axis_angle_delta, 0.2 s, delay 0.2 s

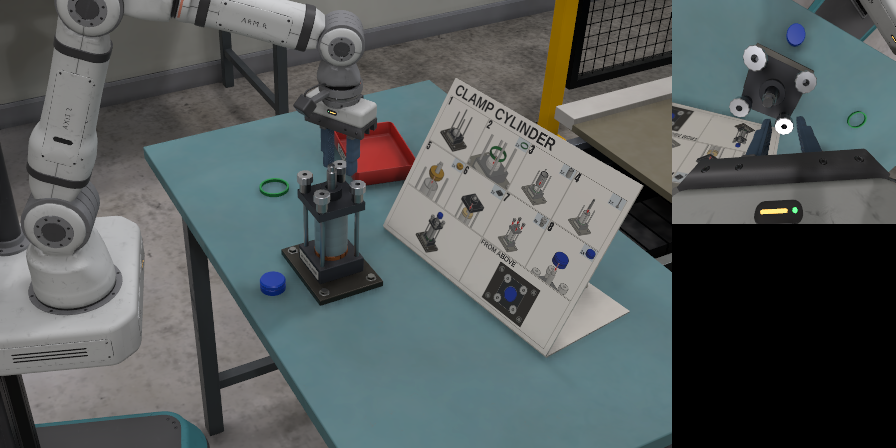R 533 -55 192, 0 0 -100, -74 68 0, 35. Camera 336 -1386 1027, 12 81 -58, 99 -14 0

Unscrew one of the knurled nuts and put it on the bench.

position: 0.0 0.0 0.0; rotation: -0.01 0.00 -1.00 38.7; gripper: 1.3
